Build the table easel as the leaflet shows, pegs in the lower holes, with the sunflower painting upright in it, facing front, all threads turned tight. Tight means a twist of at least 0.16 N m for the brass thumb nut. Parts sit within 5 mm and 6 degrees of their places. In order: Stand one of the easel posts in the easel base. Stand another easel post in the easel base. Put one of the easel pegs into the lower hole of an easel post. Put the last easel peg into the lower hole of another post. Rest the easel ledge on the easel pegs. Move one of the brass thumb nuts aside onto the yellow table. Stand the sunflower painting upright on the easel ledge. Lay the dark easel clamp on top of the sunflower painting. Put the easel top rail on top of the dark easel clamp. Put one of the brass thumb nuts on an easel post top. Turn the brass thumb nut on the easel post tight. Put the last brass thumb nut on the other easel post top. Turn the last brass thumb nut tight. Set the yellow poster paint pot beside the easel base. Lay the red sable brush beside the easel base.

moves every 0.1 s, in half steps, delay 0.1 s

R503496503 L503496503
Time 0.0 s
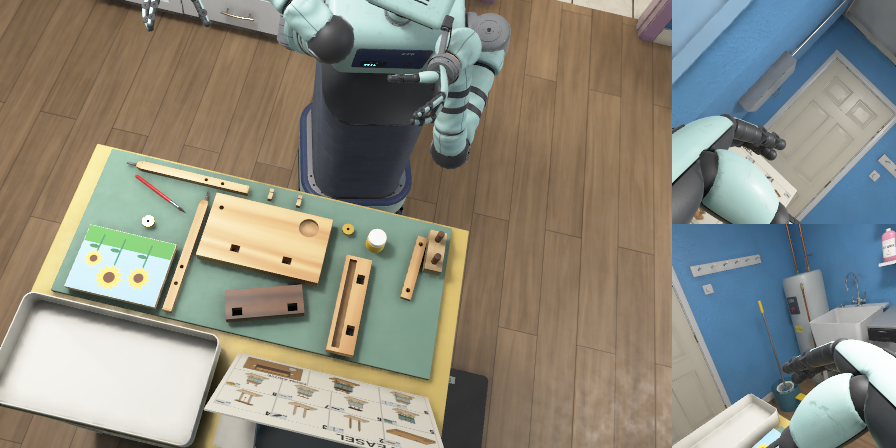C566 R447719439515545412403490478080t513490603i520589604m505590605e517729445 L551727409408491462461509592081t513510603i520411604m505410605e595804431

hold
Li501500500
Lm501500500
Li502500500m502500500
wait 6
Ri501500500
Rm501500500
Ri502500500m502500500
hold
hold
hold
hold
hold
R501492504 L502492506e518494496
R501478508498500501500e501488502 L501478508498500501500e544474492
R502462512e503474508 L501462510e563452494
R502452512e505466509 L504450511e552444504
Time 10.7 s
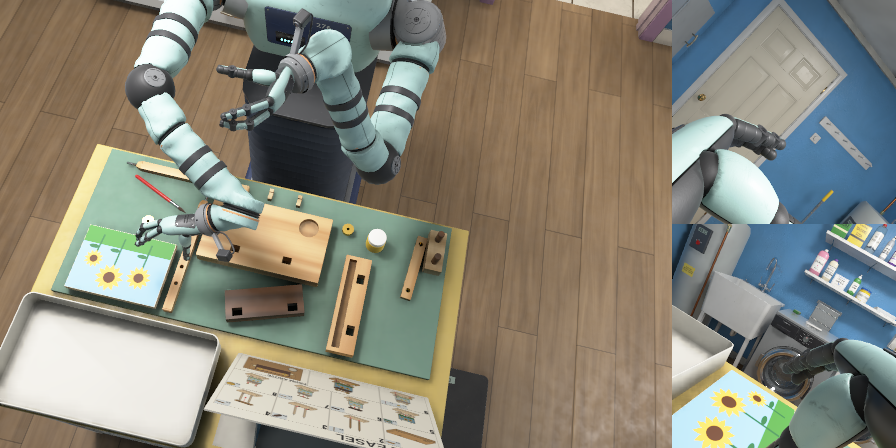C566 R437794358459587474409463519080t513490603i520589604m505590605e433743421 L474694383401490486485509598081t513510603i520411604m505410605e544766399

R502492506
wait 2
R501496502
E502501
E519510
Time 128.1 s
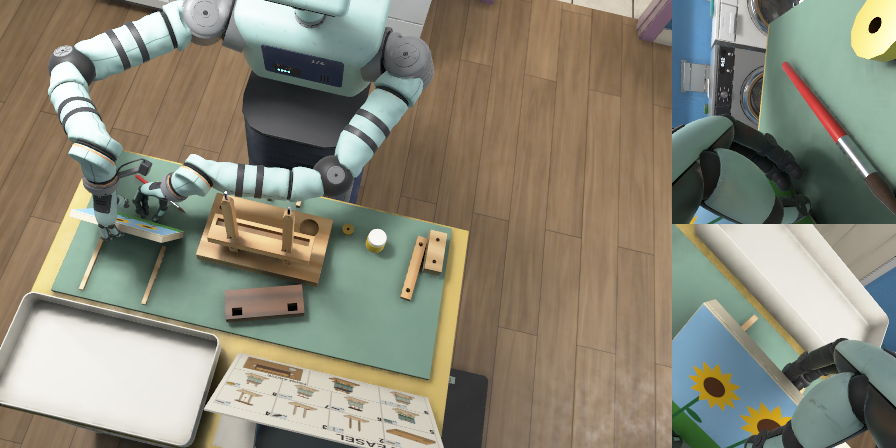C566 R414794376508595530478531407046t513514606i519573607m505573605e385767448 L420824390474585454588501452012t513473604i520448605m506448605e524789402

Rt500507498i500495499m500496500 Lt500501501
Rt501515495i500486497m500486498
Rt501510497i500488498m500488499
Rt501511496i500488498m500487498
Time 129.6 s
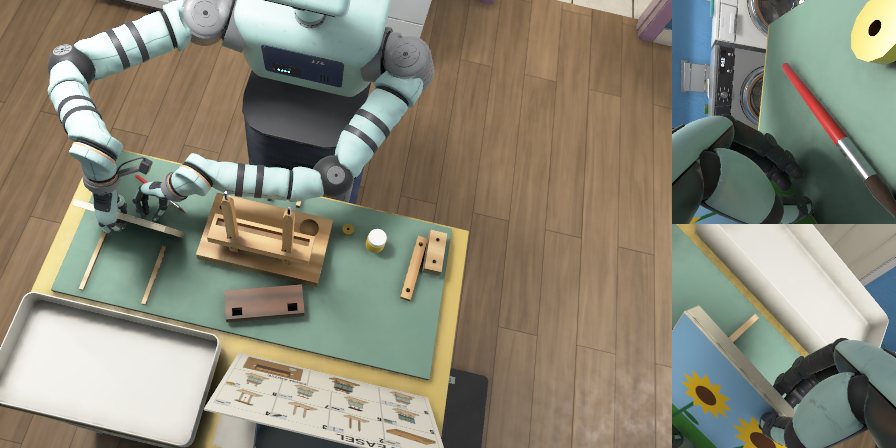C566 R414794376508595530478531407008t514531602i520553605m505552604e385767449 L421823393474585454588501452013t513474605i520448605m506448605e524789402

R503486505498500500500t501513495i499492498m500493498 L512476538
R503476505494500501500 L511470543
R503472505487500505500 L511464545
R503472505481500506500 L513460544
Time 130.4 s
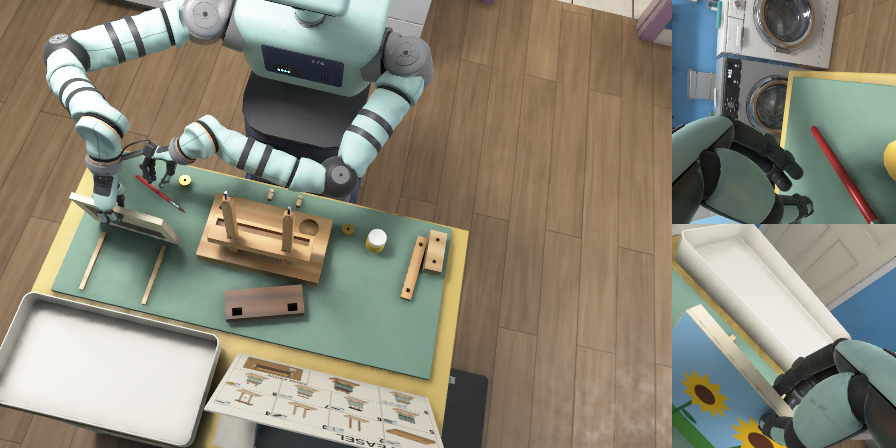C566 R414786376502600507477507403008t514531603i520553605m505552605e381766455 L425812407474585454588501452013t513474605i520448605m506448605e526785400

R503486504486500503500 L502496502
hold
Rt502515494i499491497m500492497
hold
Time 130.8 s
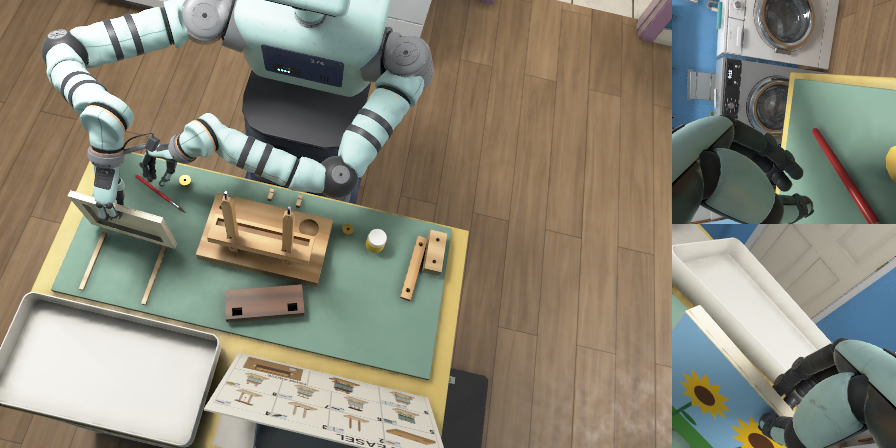C566 R414785376500600501477501403008t514531603i520553605m505552605e380767457 L425812407474585454588501452013t513474605i520448605m506448605e526785400

L505494503
L521482502503496504500
R504494501498500500500 L541468500508488507500
L563452497512482508500
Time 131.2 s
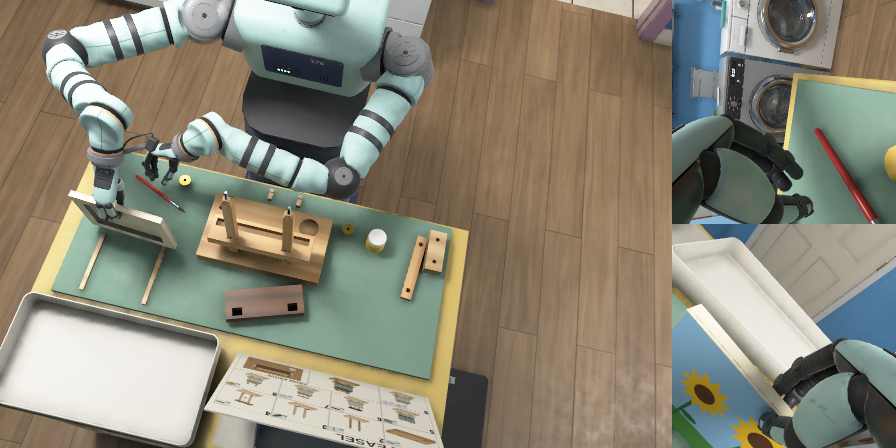C566 R414785376500600500477500403008t514531603i520552605m505552605e380767457 L430808407474586456591505458013t513474605i520448605m506448605e530785397

R505494505 L579440496516478509500
R510480516 L585436497519474510500
R515464532498500502500 L585436498519474512500
R524450544495500503500 L585434498519474512500
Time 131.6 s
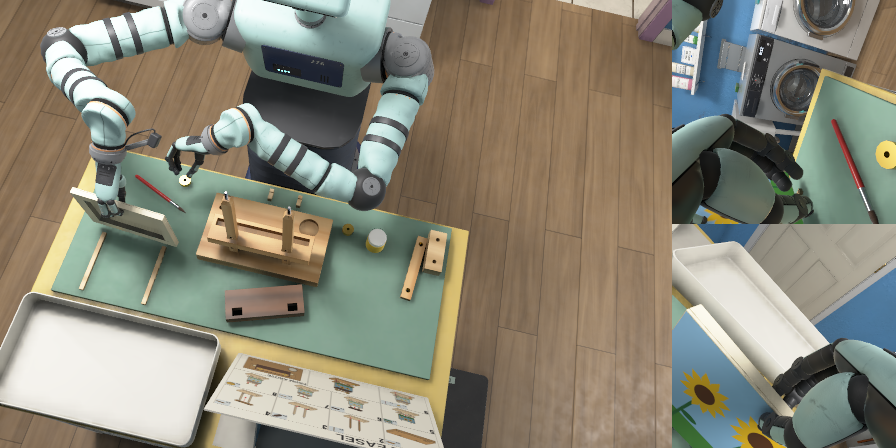C566 R416780380499600499477498403008t514531603i520552605m505552605e380764459 L448794406474589463595519477013t513474605i520448605m506448605e544783391

R531442551494498501500 L587434498519474510500
R539440549496498501500 L587436496519474510500
R548442545496498503500 L587438494519474510500
R559446537496498503500 L590442489519474512500e578476494
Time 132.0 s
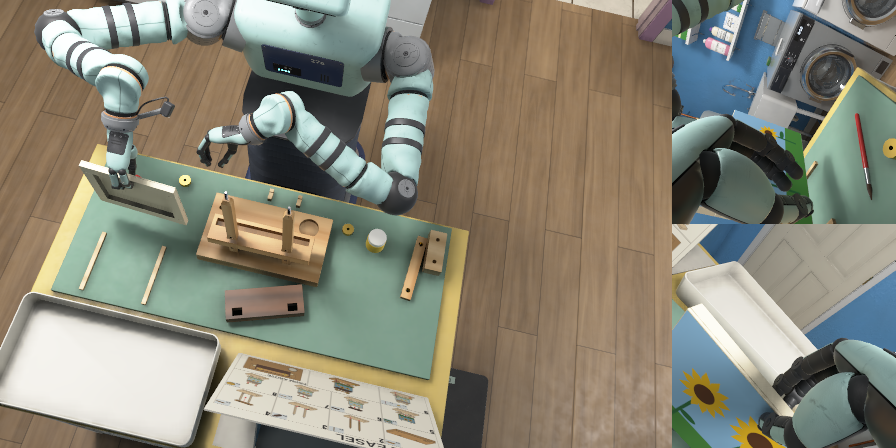C566 R423770389498600495478494403008t514531603i520552605m505552605e380755462 L465782405472591469596528496013t513474605i520448605m506448605e560776387

R567450529496498501500 L593446487519472512500e584480499
R574458521496498501500 L592454481521472512500
R579464516496498503500 L591462477521472512500
R582468510496498503500 L591468475521472512500
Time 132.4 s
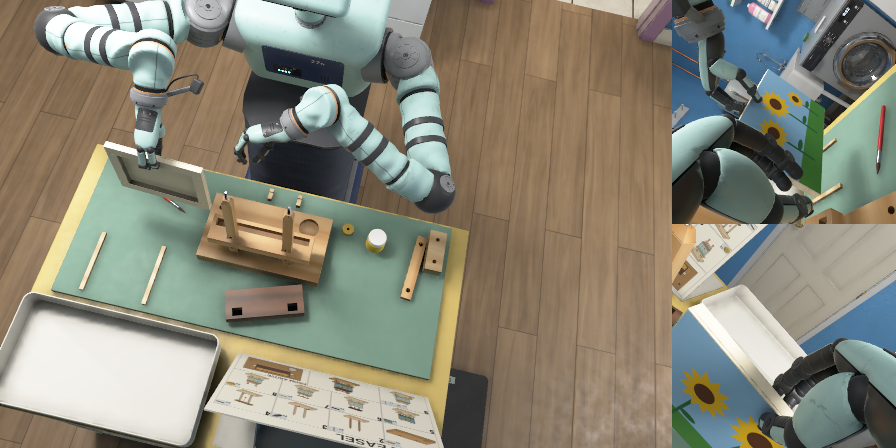C566 R441760394496599491480490403008t514531603i520552605m505552605e385747454 L487772400468592478590537524013t513474605i520448605m506448605e580772388

R582472503496498501500 L590474471519472512500
R583480497496498501500e550474438 L590478469519472512500e596506539
R584484493494498501500 L589480467521472512500e591508546
R583490485494498501500 L589484465521470514500
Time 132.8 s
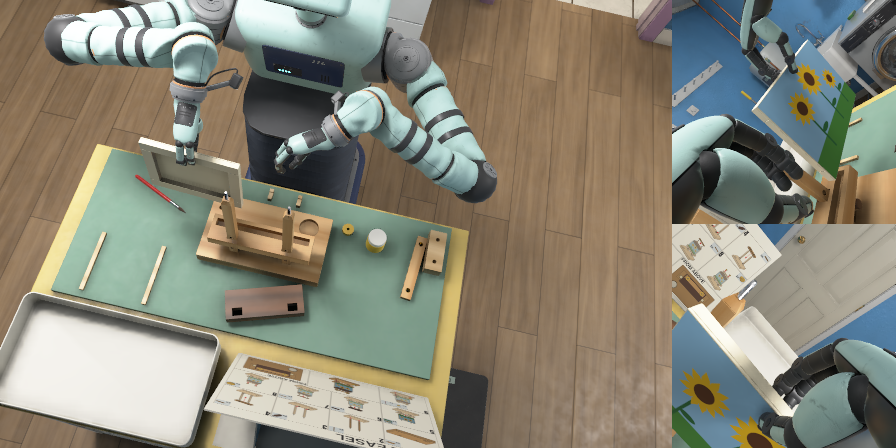C566 R457757392495599488481487403008t514531603i520552605m505552605e396739442 L503768394464592484580539544013t513474605i520448605m506448605e601772396

R579498479496498501500 L588488463519470512500
R577504476496498501500 L588492461519472512500
R574508472494498501500e562506446 L585496458521472512500e569514565
R573512468494498499500 L582504454521472512500e558520563
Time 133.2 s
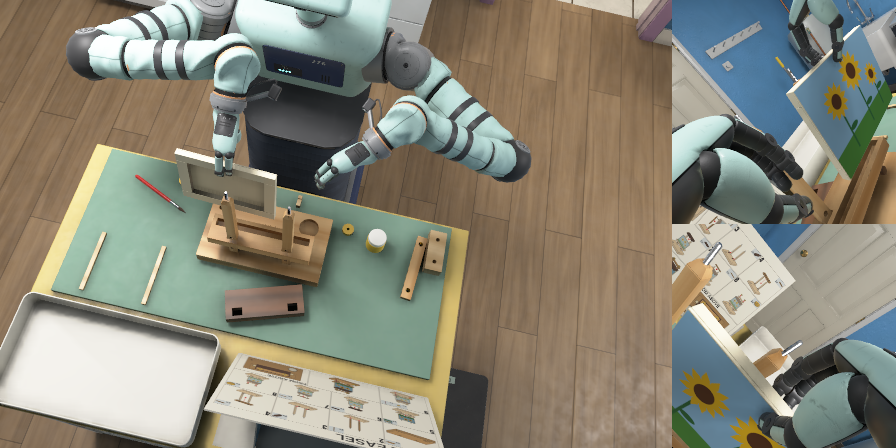C566 R474758386493599485482484403008t515531603i520552605m505552605e410736430 L522767385457590490564538566013t513474605i520448605m506448605e620773410

R570514465494498499500 L582514450519472512500e548524562
R557514470 L581522446519472512500e538530555
R545514478496498501500 L580526442519470512500e528534547
R524520489 L578530441519470512500e518536539
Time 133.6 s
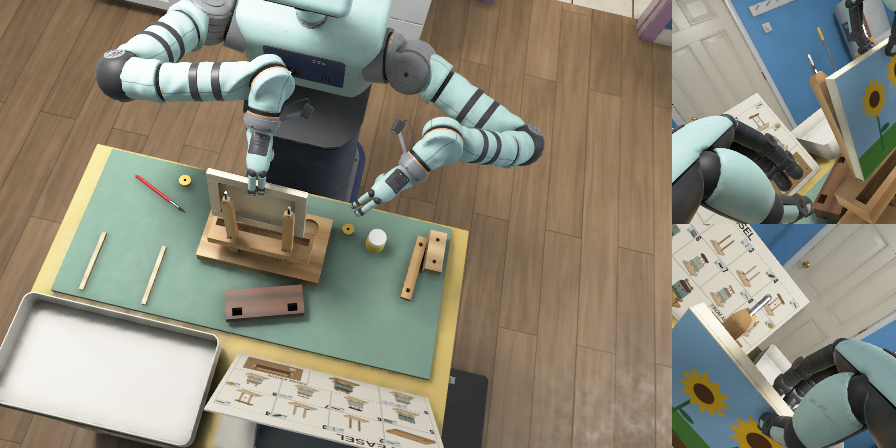C566 R487762379493598482483481403008t515531603i520552605m505552605e422738422 L540772372450586494545532583013t513474605i520448605m506448605e629779423

R509522496 L576534441519472512500e513534532
R500514502 L576536441519472510500e507532523
L577536439519472510500
L576534441517472511500
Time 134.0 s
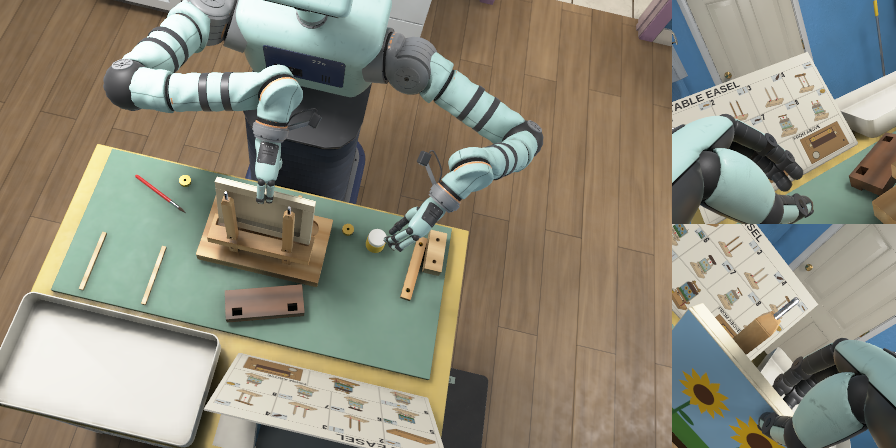C566 R489766378493598482484481403008t515531603i520552605m505552605e423741421 L558780357442582495521521595013t513474605i520448605m506448605e631786429

L571532446517474511500
L555526458514480509500
L539518469509484506500
L519508486
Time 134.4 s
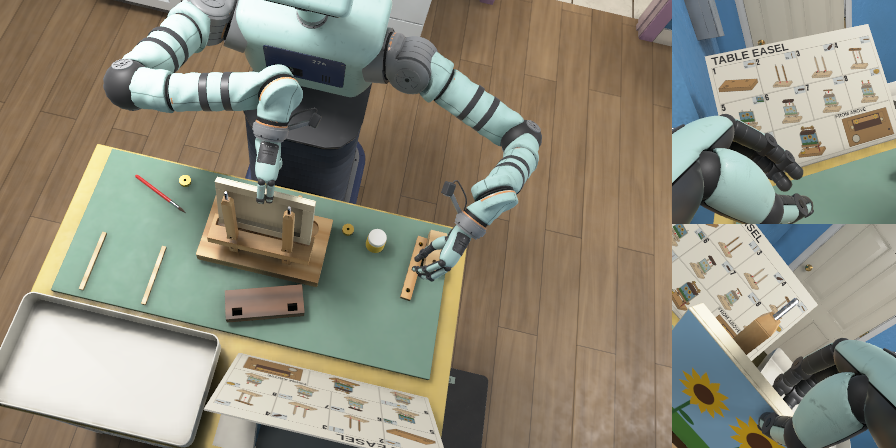C566 R489765378493598482484481403008t515531603i520552605m505552605e423741421 L569785348438578495508513599013t513474605i520448605m506448605e632788431

hold
L498498502
hold
hold
hold
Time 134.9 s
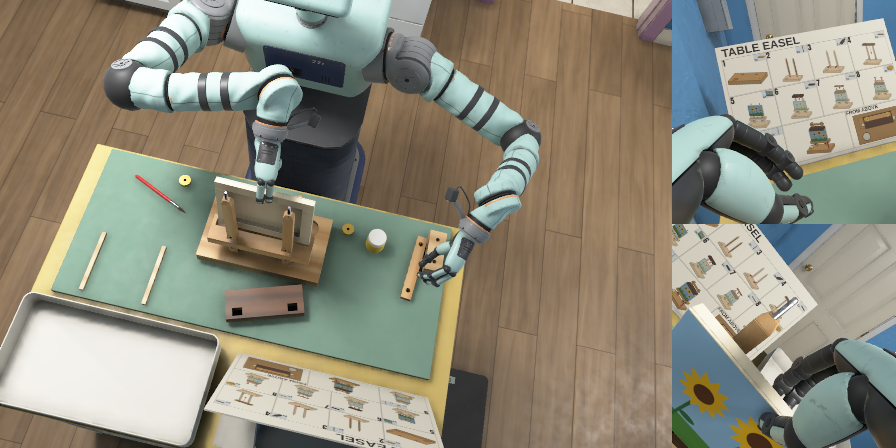C566 R489765378493598482484481403008t515531603i520552605m505552605e423741421 L569786348438578494507513599013t513474605i520448605m506448605e632788431

R496496503 L496496503
R495496503 L495494503
hold
hold
hold
